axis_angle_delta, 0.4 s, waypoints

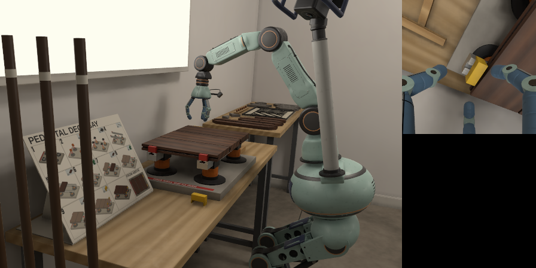R 497 -60 188, 1 9 -100, 3 100 9, 71, tips 0 -43 147, 37 22 147, -37 22 147. Base. Camera -100 1584 499, 33 -92 -22, -94 -34 5

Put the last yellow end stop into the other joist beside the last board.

position: -2.1 5.9 5.8; rotation: -0.07 0.12 -0.99 18.2; gripper: 7.3; thumb: 0.0 -0.2 0.0; index: 0.1 0.1 0.0; middle: -0.1 0.1 0.0
base: 0.0 0.0 0.0
